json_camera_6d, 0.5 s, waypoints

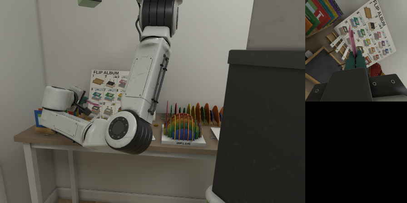R -318 -10 861, 5 1 100, 43 -90 -1, 7. Base. Camera 372, 4 -97 -25
{"arm": {"position": [-0.318, -0.010, 0.861], "rotation": [-0.903, -0.428, 0.048, 0.428, -0.904, -0.007], "gripper": 0.007}, "base": [0.000, 0.000, 0.000]}

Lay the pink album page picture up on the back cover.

{"arm": {"position": [-0.304, 0.062, 0.867], "rotation": [-0.997, -0.057, 0.048, 0.050, -0.990, -0.131], "gripper": 0.000}, "base": [0.000, 0.000, 0.000]}
